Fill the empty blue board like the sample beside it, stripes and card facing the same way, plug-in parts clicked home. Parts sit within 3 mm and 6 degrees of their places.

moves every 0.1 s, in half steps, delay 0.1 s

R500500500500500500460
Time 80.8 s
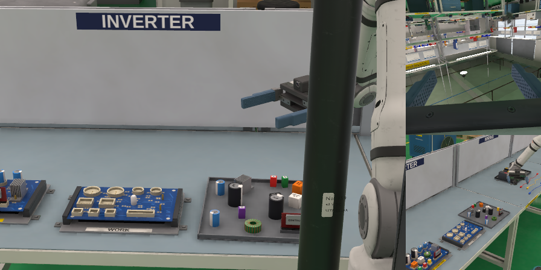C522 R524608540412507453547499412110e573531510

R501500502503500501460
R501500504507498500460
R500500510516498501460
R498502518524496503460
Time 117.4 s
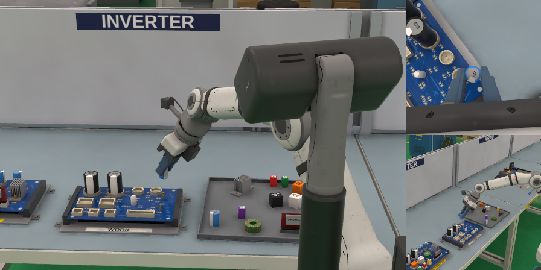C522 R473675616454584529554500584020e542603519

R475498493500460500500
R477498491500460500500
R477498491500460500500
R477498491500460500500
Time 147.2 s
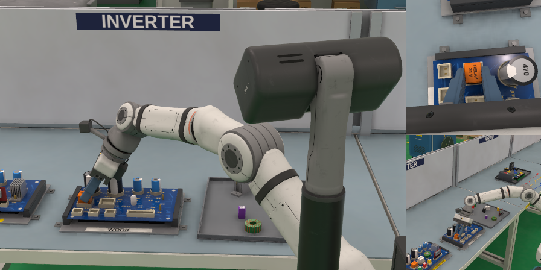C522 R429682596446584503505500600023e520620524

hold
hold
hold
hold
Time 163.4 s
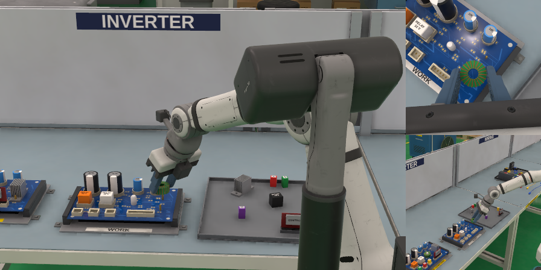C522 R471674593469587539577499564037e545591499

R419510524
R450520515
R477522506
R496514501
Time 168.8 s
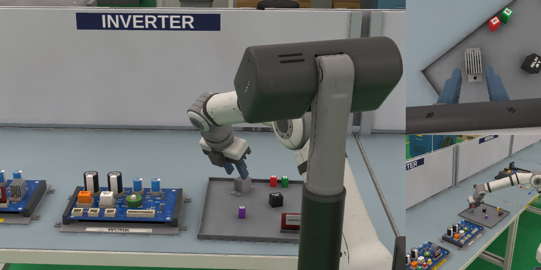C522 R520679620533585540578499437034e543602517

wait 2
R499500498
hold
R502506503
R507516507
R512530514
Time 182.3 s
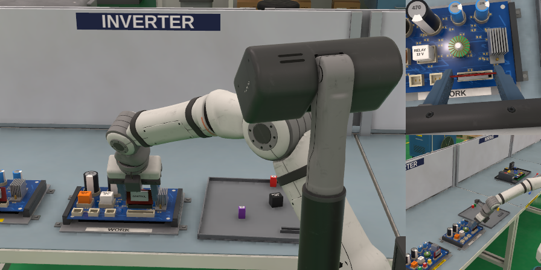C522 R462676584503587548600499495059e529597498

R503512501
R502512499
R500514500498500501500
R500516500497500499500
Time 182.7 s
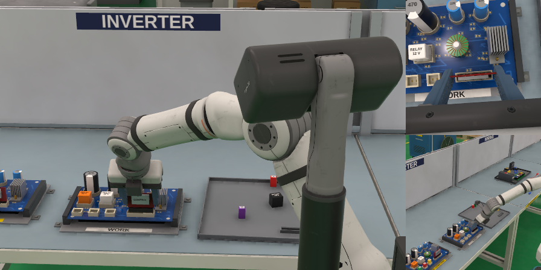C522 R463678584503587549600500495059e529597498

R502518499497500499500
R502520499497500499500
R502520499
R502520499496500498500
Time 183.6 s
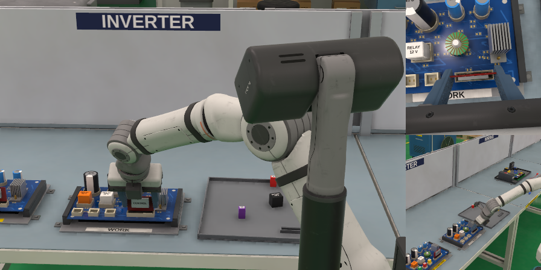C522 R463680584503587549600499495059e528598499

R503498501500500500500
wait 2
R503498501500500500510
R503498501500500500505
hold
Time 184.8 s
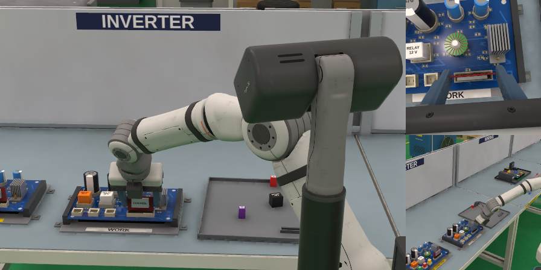C522 R463680584503587549600499495064e529598499

R507436464
R541442467502498499500
R579464474502496499460
R607486489500494500500
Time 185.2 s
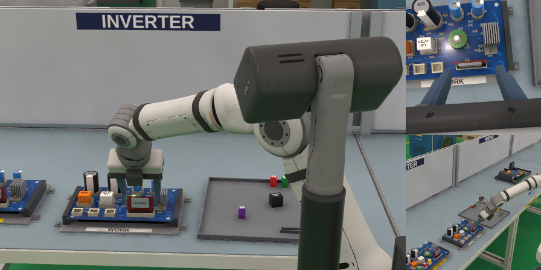C522 R466669577503587549600499496064e534593492

R613502498500492500500
R613510502500490500500
R613512502500488500500
R614512504500490500500
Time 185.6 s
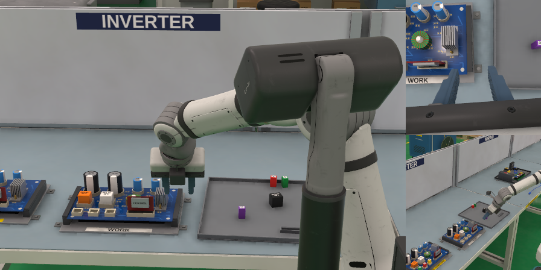C522 R488668576500587550600500501037e550586485

R613512505500490500500
R612512503502490499500
R613512502502490499500
R613512502501490497500
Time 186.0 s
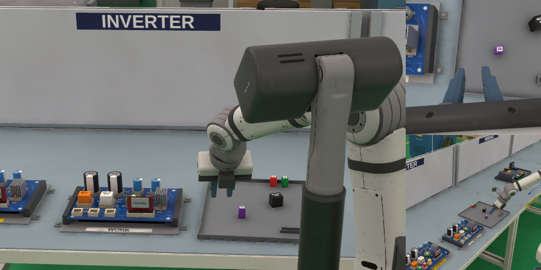C522 R511670577495587550600500509024e562582477

R614512504499490498500
R614512504500490500500
R614512504502490499500
R614512504502488499500
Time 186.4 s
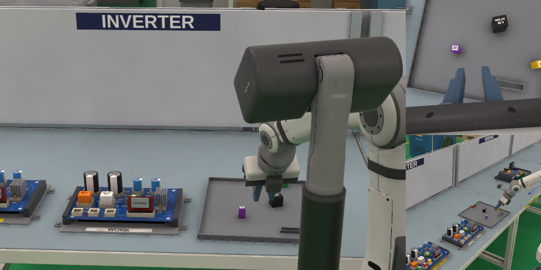C522 R534673578491587549599500517024e568581470

R610516504501488497500
R602524510
R585530514501496497500
R553532517
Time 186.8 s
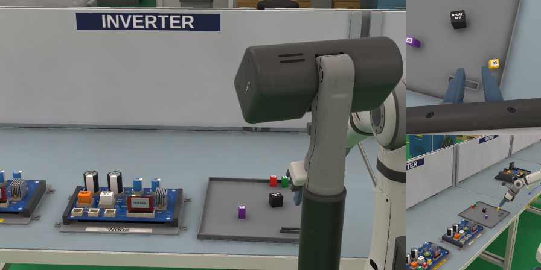C522 R557676579488586549597500524024e571581468

R522528514
R502516511
hold
R500500500
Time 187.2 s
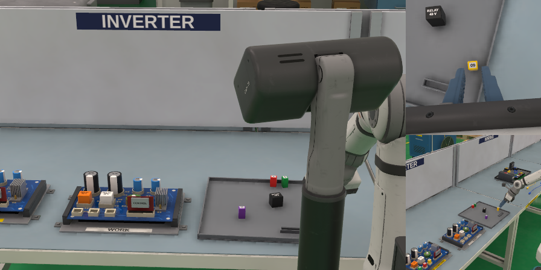C522 R564682582488586549597499524024e571581474

hold
R500502500
R496510505498498501500
R494520512
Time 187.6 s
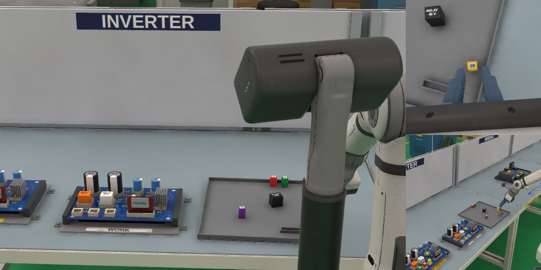C522 R564682582488586549597499524024e571581474

R494526516
R495524513
R497516507
R499506503
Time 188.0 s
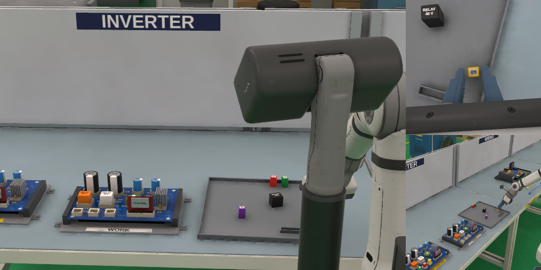C522 R562687584488587548597500525024e571582480

hold
R500500500500500500476
R500500500
hold
hold
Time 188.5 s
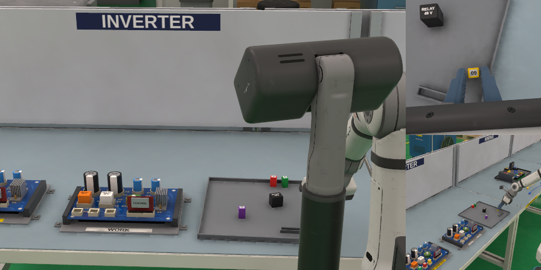C522 R563688585488587548597500525017e571582480

hold
hold
R500486500
R494472499
R470458499
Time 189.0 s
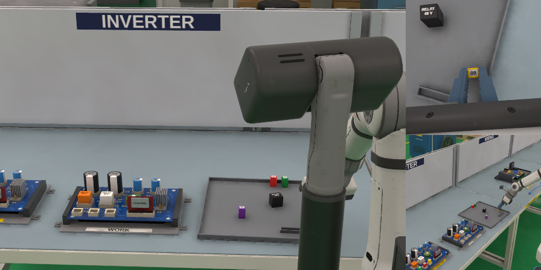C522 R563687585488587548597500525015e571582480

R438454499500502500500
R411460501500504500500
R395472499500506500500
R388480500499508503500
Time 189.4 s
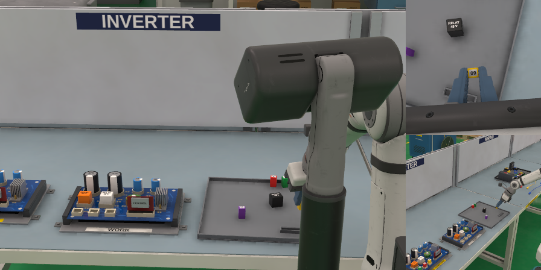C522 R552678584489587549597499524015e569582476

R384482497499508503500
R385482499499508503500
R385482499500510500500
R387482498500510500500
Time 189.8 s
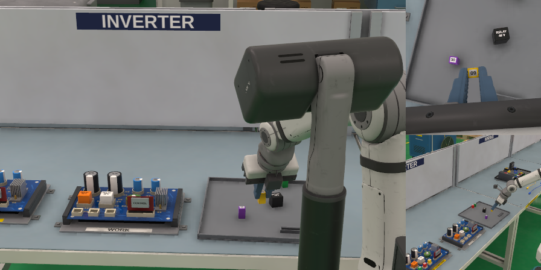C522 R529674584491587549598500519015e565582478

R385484499501510502500
R385484499499508503500
R385484499499508503500
R387484498500508500500
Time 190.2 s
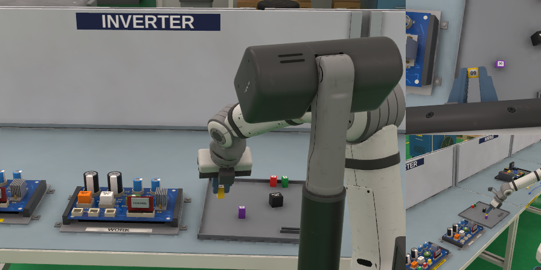C522 R505671584495587550599499512015e557584484

R388484500500510500500
R385482499500510500500
R386482501499508503500
R387482498501508502500
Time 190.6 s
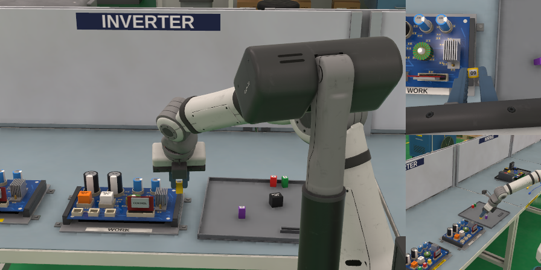C522 R482668584498587550600499505015e544588491

R388486500500508500500
R387496498500508500500
R391512500500508500500
R414538499501506502500
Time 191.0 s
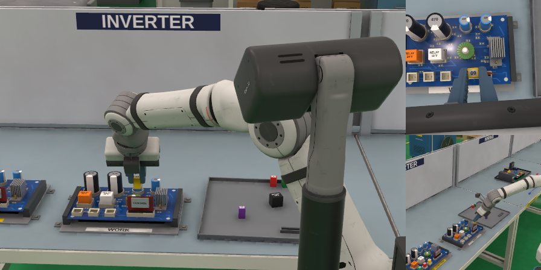C522 R458665584501587550600499498015e529597497

R441562499
R473558499
R491540501
R500520500
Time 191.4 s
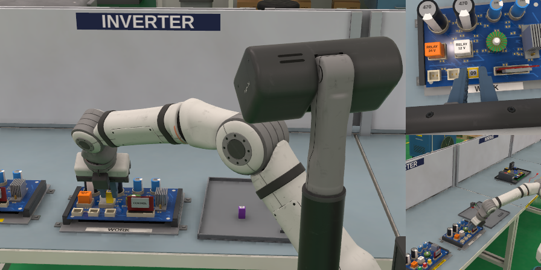C522 R445675583502587550600500496015e518605501

hold
hold
hold
hold
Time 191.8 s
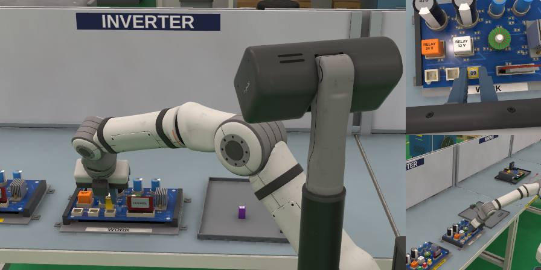C522 R445678583502587550600500496015e518606501

R501504502500502500500
R502508503
R502510503501502497500
R501510502
R499514498
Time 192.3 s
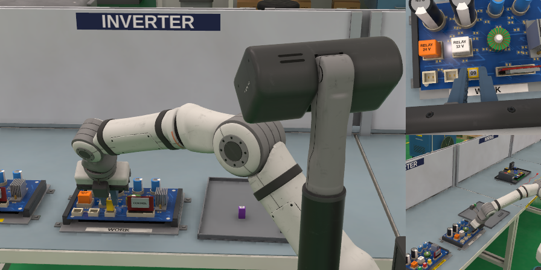C522 R445679584504586550600499495015e517606502

R499520498498500501500
R502522499496500501500
R502526499
R502530499494500499500
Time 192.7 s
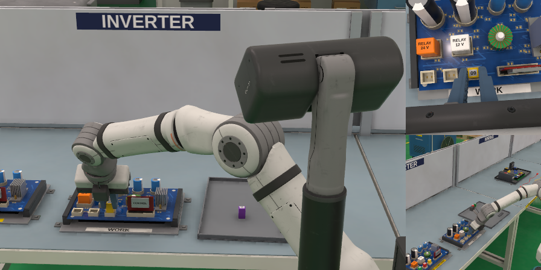C522 R445681584503587550600500495015e517607502

R501532497494500499500
R501534497
hold
R502524499
R502512499494500499500
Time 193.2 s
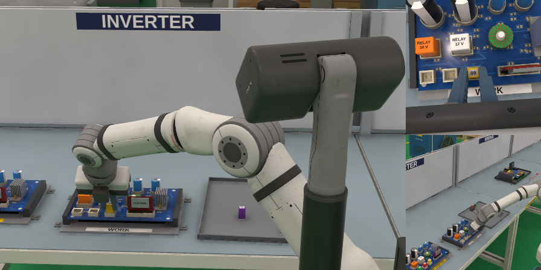C522 R445682584503586550600500495015e516607502

R502502499497500499500
R500494500499500498500
hold
R502492499502500499500
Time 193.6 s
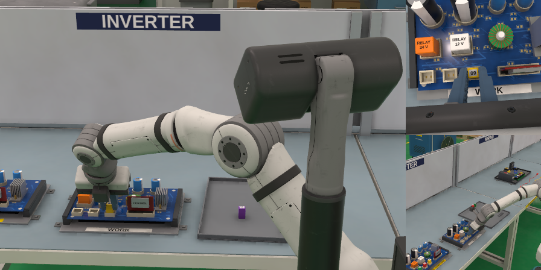C522 R445682584503587550600499495015e517607502

hold
hold
R502492499500502500510
R502492499500502500505
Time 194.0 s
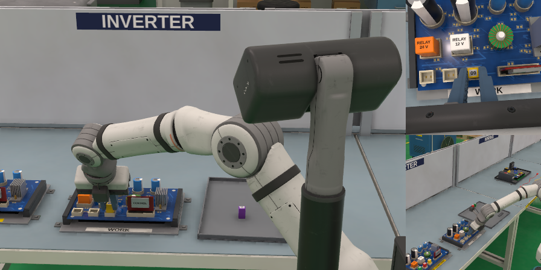C522 R445682584503587550600499495015e517607502

hold
R502494499
hold
hold
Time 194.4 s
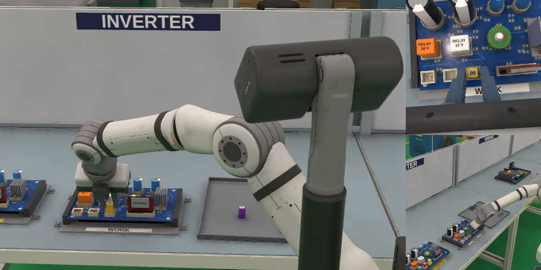C522 R445680584503587550600499494020e517607502

hold
hold
hold
R500490493
R500474486
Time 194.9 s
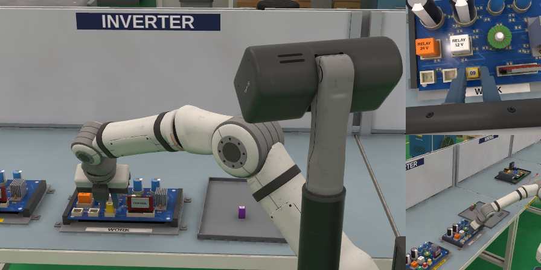C522 R445681584504587550600499494020e517607502

R509452477501498502500
R523438477501496502500
R558450499500488500500
R584474527500480500503
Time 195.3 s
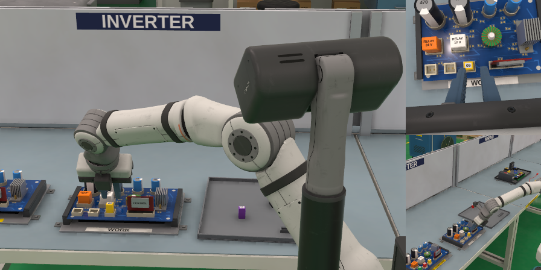C522 R448671580502586550600500496020e521602498

R599496546500470500500
R595502546502464499500
R591504544502460499500
R589504545500460500500
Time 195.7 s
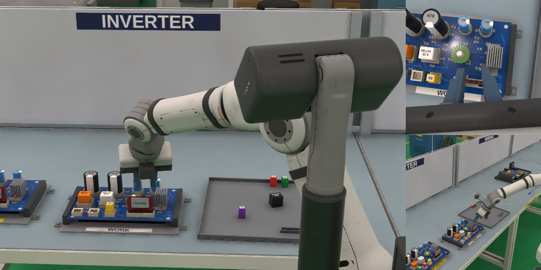C522 R467670588491586550598499519023e535594497

R589502545501460502500
R589504545503460501500
R588504544502460499500
R588504544502460499500
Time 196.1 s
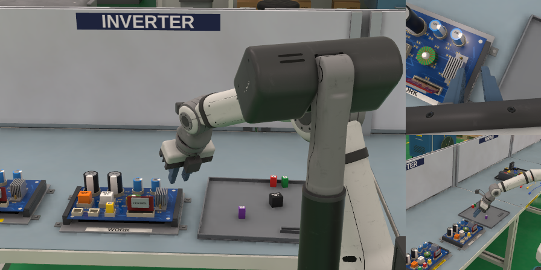C522 R486671597477586546589500545023e547590497

R588504544500458500500
R590504542500458500500
R590504542503458501500
R590506542503460501500
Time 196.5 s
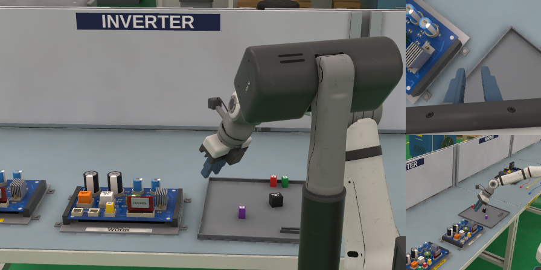C522 R504671606464586537573501569023e555590501

R590504542503460501500
R590504542500458500500
R590504540500458500500
R592504541500460500500
